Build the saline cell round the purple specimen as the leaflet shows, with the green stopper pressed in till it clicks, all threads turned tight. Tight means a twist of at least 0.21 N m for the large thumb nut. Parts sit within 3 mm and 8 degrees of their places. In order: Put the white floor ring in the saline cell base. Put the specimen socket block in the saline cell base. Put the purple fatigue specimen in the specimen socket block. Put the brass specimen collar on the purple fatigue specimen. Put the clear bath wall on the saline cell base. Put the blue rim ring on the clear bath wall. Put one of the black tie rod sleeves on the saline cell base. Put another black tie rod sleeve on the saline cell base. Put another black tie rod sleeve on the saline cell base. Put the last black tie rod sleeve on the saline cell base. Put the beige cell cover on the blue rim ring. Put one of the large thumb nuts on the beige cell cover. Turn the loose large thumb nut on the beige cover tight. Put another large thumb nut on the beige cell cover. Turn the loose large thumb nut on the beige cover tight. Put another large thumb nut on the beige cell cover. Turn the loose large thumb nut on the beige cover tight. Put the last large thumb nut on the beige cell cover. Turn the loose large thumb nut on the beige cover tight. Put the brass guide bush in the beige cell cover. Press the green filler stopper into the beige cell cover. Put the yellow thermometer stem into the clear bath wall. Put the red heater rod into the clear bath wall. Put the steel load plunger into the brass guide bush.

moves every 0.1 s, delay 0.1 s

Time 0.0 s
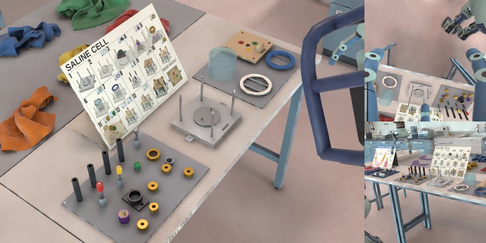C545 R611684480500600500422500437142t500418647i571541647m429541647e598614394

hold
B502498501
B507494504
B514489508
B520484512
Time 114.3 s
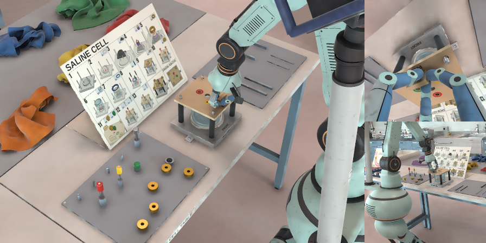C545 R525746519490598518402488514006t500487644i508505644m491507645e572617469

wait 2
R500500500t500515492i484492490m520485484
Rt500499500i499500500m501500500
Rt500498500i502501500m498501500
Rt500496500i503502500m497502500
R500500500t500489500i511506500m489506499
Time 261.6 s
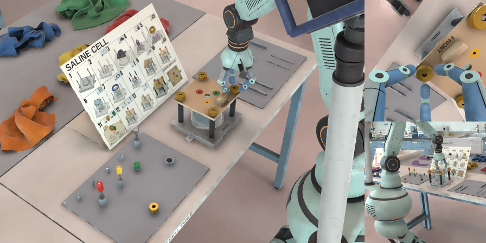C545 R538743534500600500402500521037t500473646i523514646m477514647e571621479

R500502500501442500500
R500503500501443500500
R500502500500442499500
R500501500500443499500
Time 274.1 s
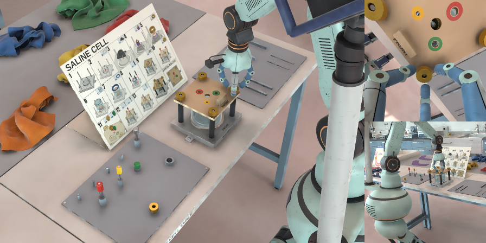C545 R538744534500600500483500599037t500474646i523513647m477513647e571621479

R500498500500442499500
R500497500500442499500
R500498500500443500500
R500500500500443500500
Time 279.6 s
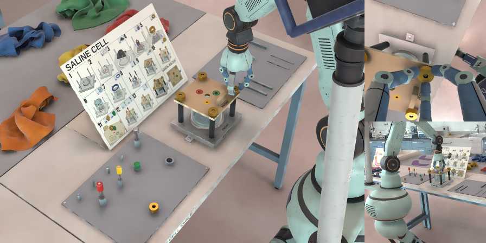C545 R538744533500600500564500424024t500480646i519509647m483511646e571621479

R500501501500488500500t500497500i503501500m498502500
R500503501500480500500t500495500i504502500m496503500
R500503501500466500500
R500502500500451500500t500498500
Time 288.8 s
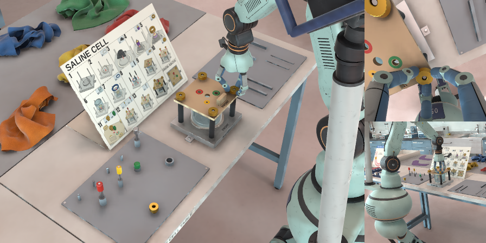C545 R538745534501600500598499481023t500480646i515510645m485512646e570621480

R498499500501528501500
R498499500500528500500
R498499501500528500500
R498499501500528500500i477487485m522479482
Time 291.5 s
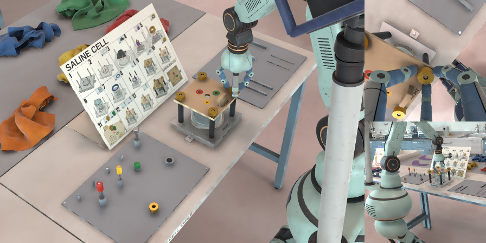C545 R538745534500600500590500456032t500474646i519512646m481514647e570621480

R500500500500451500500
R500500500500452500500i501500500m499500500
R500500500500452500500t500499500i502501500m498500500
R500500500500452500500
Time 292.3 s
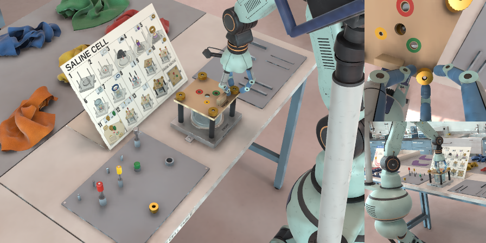C545 R538745534500600500570500572035t500474646i522513646m478513646e570621480

Rt500499500
Rt500504500i496497500m504497500
R500500500500502500500
R500500500500504500500
R500500500500509500500t500504500i496498500m500499500
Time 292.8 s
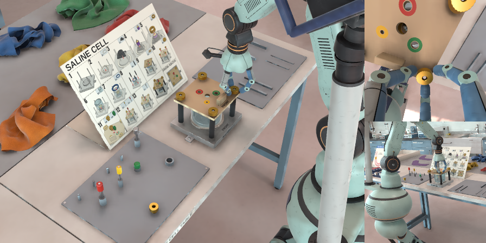C545 R538745534500600500571500570029t500477646i519511646m480512647e570621480

R500500500500515500500t500501501i496498500m499500500
R500500500500521500500t500499500i496498500
R500500500500526500500t500504498i495497497m507496497
R500500500500528500500t500512495i486492492m516491492
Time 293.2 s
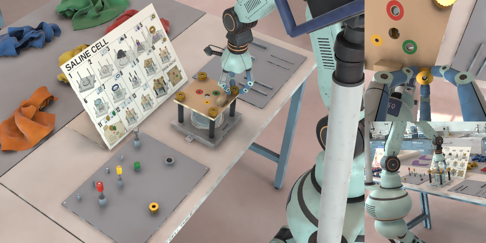C545 R538745534500600500587500550028t500478647i517509647m479512647e570621480

R500500499500528500500t500518491i478488485m524486486
R500500499500528500500t500514494i481492490m518488490
R500500500500528500500i480494490m516485490
R500499500500528500500t500514493i477495488m517482489
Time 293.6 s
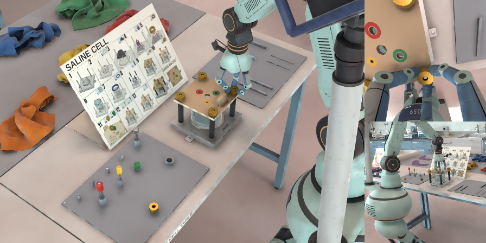C545 R538745534500600500600500509023t500481645i518505645m484514646e570621480

R500499500500529500500t500516492i474494486m519479487
R500499500500529500500t500518491i472494484m520478485
R500499499501528500500i471495484m520476484
R499499499501528500500i471497485m519475484
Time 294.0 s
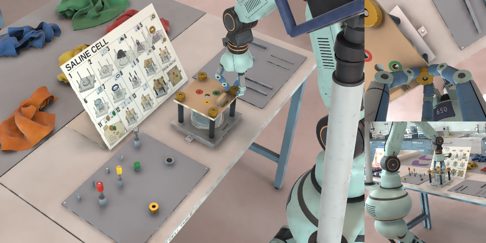C545 R538745534500600500594500467023t500481645i518503645m486516646e570621480

R499499499500527500500i471499485m517473484
R499499499500521500500i470500485m516471484
R500499499500514500500t501518491i469502485
R501499499500511500500t501517491i467504484
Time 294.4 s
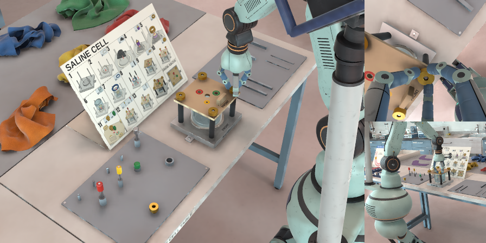C545 R538745534500600500578500438023t500482645i519501645m485515646e570621480

R500500500500499500500t501517491i467505484m517472483
Rt501517491i467507485m517471483
hold
Rt501517491i468508485m518470482
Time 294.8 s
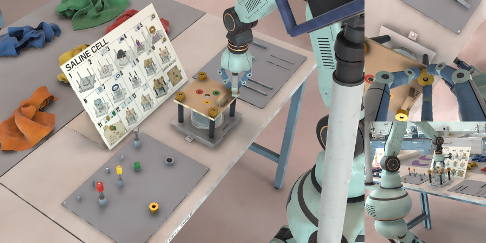C545 R538745534500600500578500437022t500483645i517501645m482514646e570621480

hold
Rt501516492
R499500497500504500500t501516492m519470482
R499500496500507500500
R498500496500507500500t501516492
R498500496500505500500t501516491m519470481
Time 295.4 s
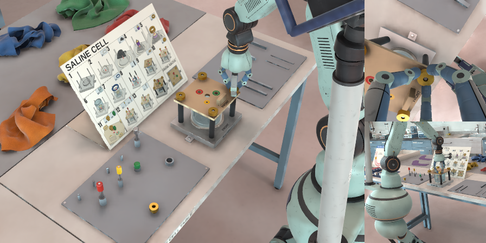C545 R538745534500600500574500433022t500483645i517502645m481513646e570621480

R498500496500504500500t501516491
R498500497500503500500t501516491
R500500495500503500500t500515492i474493484m528496486
R501499492499503500500m515509498
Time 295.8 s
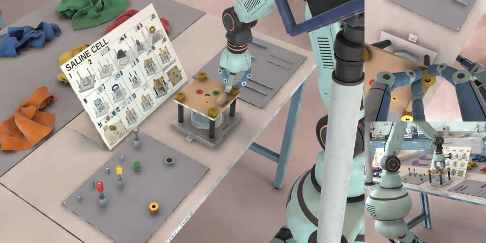C545 R538746535500600501571500429013t500488642i515505645m489488636e570621480

Rt500511494i477491485
Rt500513494i475493486m516507496
hold
Rt500514493m517506495
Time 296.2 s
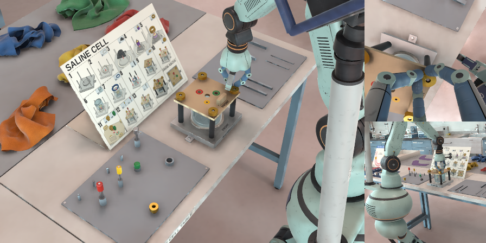C545 R538745535499600500569501428011t500488643i514498643m490490637e570621480

R501501492
hold
R500499498500500500500t500515492i476497487m518505494
hold
Rt500514492m519503492
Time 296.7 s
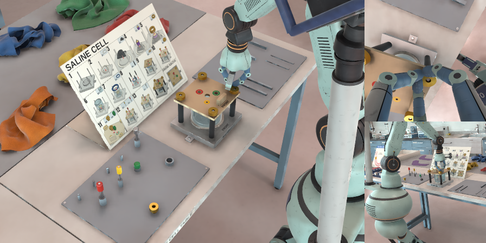C545 R537745536499600501568501427004t500491643i506494639m491492639e570621480

Rt500510495i487502494m515504495
R500500499500500500500t500506498i491504498m510507499
Rt500502500i496507501m506509502
Rt500499501i500508503m502511504
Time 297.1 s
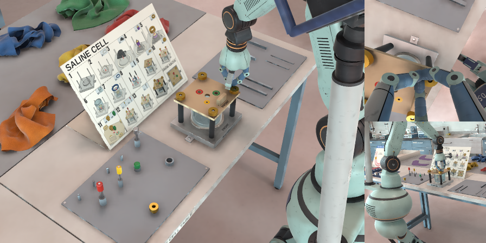C545 R537744536499600502568502426003t500491644i506496641m491494640e570621480

Ri498507502m503510503
Rt500501498i497507501m504509501
R501500500500500500500t500503497i496506500m506508500
Rt500504497i495505499m506507499
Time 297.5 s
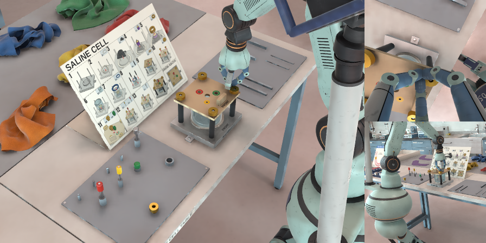C545 R536744537499600502567502426003t500489645i507498642m490497642e570621480

Rt500505497i494503498m508505498
R502501498t500505497i493502498m509504498
Rt500506497i493501497m508501497
Rt500503498i496502499m506503499
Rt500494500i505508502m497509502
Rt500484502i515514505m488514505
Rt500483502i518515505m484516505
Rt500488502i518516505m484517505
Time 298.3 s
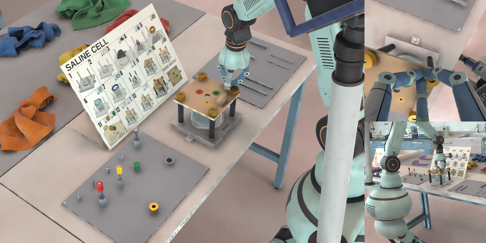C545 R536744537498600502567503426015t500480645i513504643m487500642e570621480

Ri510510502m485518505
Ri502503501m491516504
Rt500501500i498499500m498506501
Rt500501500m503498500
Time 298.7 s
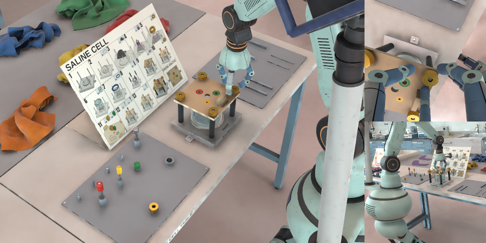C545 R537744536499600502567502426046t500472647i526516647m472518648e570621480

Rm505495499
Ri499499500
Rt500501500i499499500m503497499
R501497497499499499500i499499500
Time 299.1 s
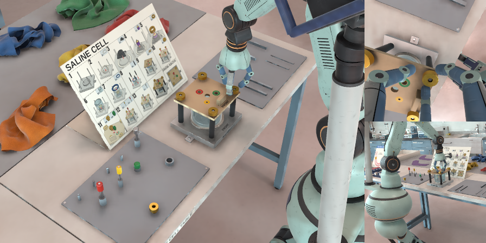C545 R537744536499600502568502426040t500473647i524514647m475515647e570621480

R503493492498498499500m502498499
R503489491
R502488495
R501491499
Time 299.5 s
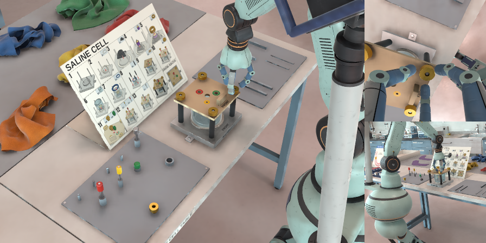C545 R538741533500600500569500428037t500474646i523514647m477513646e572620477

hold
hold
hold
hold
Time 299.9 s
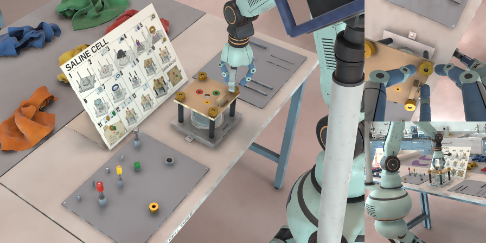C545 R538739533500600500569500428037t500474646i523514647m477513646e573619476

R500504500
R500508500
R500509501
R500508501
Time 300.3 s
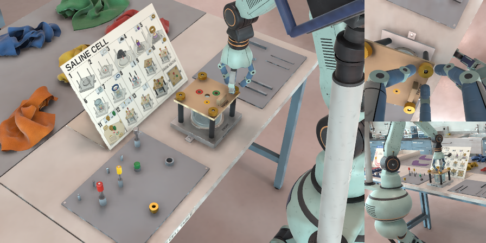C545 R538742533500600500569500428037t500474646i523514647m477513646e572620478

hold
hold
R500500500
hold
R500500500500499500500
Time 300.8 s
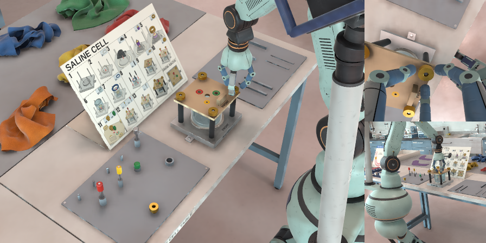C545 R538743533500600500569500428037t500474646i523514647m477513646e571620479

R500500500500498500500
R500501500500495499500
R500504500500488499500
R500506500500479500500
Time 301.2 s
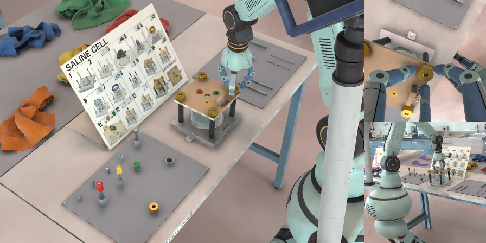C545 R538744533501600500576499435037t500474646i523514647m477513646e571621479

R500505500500468500500
R500502500500459500500
R500500500500455500500
R500499500500454500500
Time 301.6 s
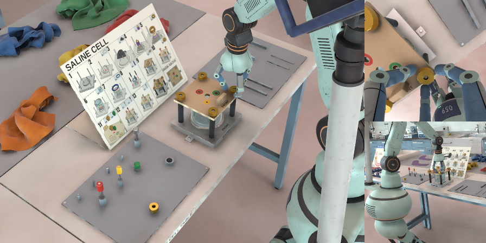C545 R538745534500600500599500485037t500474646i523514647m477513646e570621480

R500500500500453500500
R500500500500454500500
R500500500499454500500
R500500500499457500500
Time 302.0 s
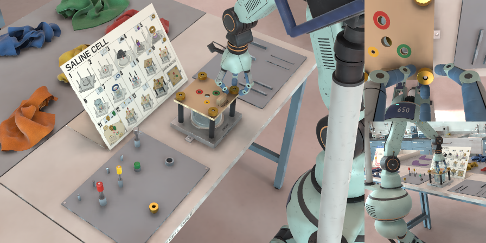C545 R538745534500600500585500553037t500474646i523514647m477513646e571621480

R500501500500473500500
R500500500500490500500
R500500500
hold
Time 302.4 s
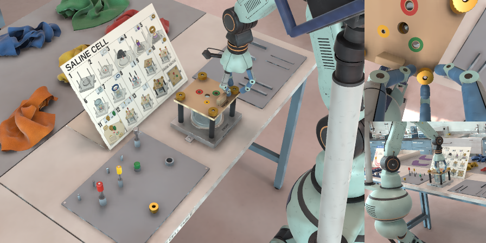C545 R538745534500600500569500572037t500474646i523514647m477513646e570621480

hold
R500500500500503500500t500505500i496497500m504498500
R500500500500505500500
R500500500500509500500t500505500i496497500
R500500500500515500500t500505500i495497500m504498500
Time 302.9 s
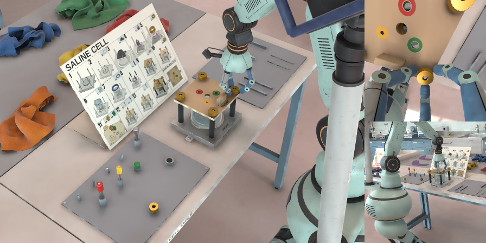C545 R538745534500600500573500568030t500478646i520511647m480512646e570621480

R500500500501521500500t500505500i495498500
R500500500501526500500t500499500i495497500m499500500
R500500500500528500500t500507496i490495495m509494495
R500500501500529500500t500516492i480490488m519488489
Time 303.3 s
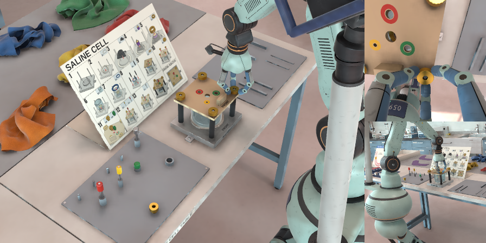C545 R538745534500600501592500540027t500479647i518509648m480512647e570621480

R501500500500529500500t500520490i475489484m524484485
R500500499500528500500t500517492i478493487m521484487
R500499500500528500500t500518491i475495486m520481486
R501499500500529500500t500519490i471496484m521478484
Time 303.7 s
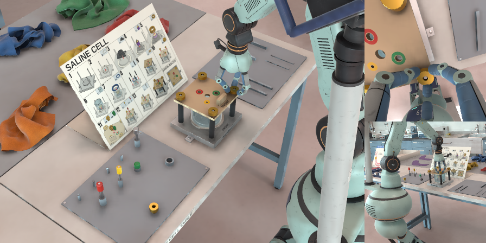C545 R538745534500600500600500499023t500482646i519503646m485515646e570621480

R501499500500529500500i470498484m520476484
R501499500500527500500i469501485m518475485
R501499499500520500500i470504485m517472484
R500499498501514500500i471505486m516470484
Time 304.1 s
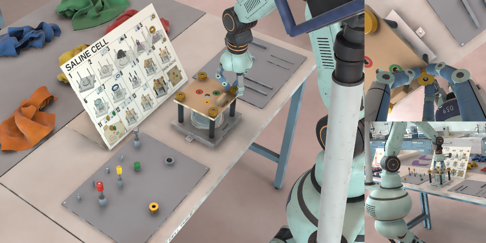C545 R538745534500600500591500459022t500483645i517500645m487518645e570621480

R500499498501511500500i471506487m515469484
R500500499500500500500i471507487m514467484
hold
Rt501519490i472508487m513465483
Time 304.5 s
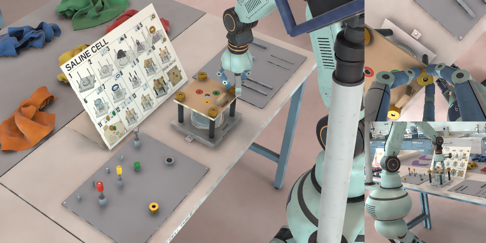C545 R538745534500600500589500454021t500482645i516502645m486518645e570621480

hold
hold
Rt501519490i473505488m515468483
R499499499t500509496i486502495m511486493
R499497499t500499500i500499500m501500500
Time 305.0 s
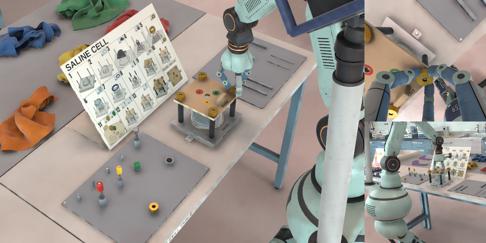C545 R538745534500600500589500454022t500482646i516504645m486518646e570621480

R499489499t500498500i502501500m498501500
R499480498t500496500i503502500m495501500
R496473493500499500500t500492500i507507500m491501500
R491473486500497500500i507508501m492498501
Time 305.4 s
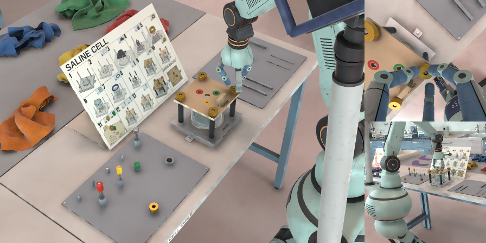C545 R537738533500600500589500454030t500477646i519506645m482519646e573619475

R484479475500494500500i505507501m494496501
R478487465500491500500t500497501i502505501
R473494457499487500500
R471500455499485500500m499499500
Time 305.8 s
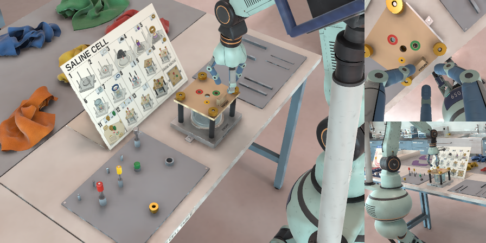C545 R528731519500600501594500466040t500472647i524513646m476515647e576616467

R470505454499483500500i501501500m499499500
R469508453499482500500
R470511454499481500500
R471512455499481501500
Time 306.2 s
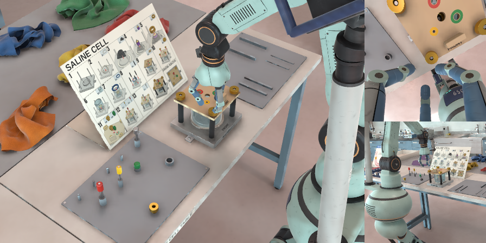C545 R515734499501600501600499492041t500471647i525514646m475514647e573616464

R472513457499481501500
R471514456499480501500
R471514456499481501500
R471515456499481500500
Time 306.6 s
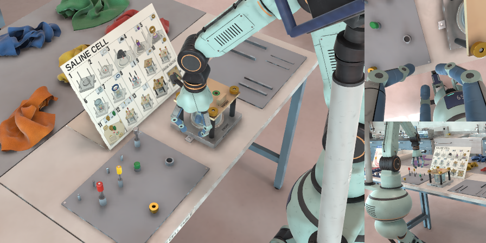C545 R502740480500600501598499520041t500471647i525514646m475514647e565618462

R471517456499481500500
R470518455499481501500
R471519456499483501500
R471521456499485501500
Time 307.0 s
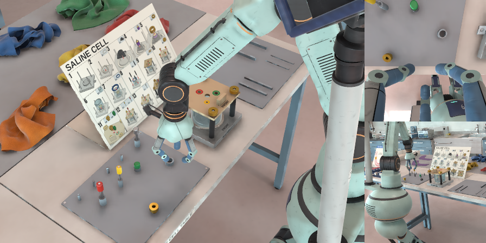C545 R490747461501600501589499546041t500471647i525514646m475514647e552623458

R472523459499487501500
R474525461499489500500
R479526468499492500500
R486526478499495501500
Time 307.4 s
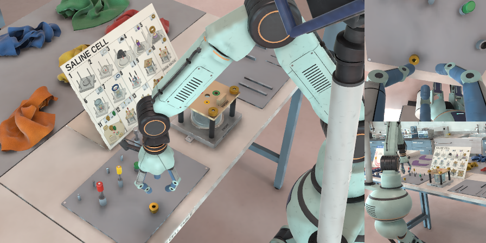C545 R479758444501600501580499560041t500471647i525514646m475514647e539632452

R492524488499497501500
R497519496
R499511499
hold
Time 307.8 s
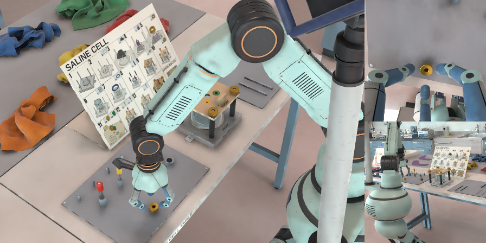C545 R476766441500600500579500562041t500471647i525514646m475514647e533637450

hold
hold
R501505502t500501500i499500500
R502511502
R502512501
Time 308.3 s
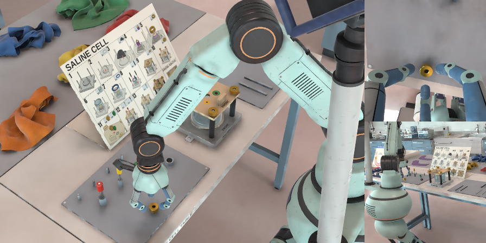C545 R477767442500600500579500562041t500472647i525514646m475514647e532638450

R501510501
R500506501
hold
hold
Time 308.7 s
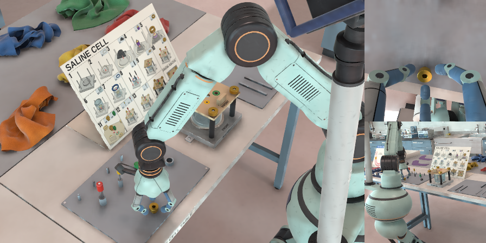C545 R477771442500600500579500562040t500472647i524514646m475514647e531639450

Rt500506500i496498500m504497500
hold
Rt500506500i496498500m505497500
Rt500506500i496498500m505498500
Rt500506500i496498500m505498500
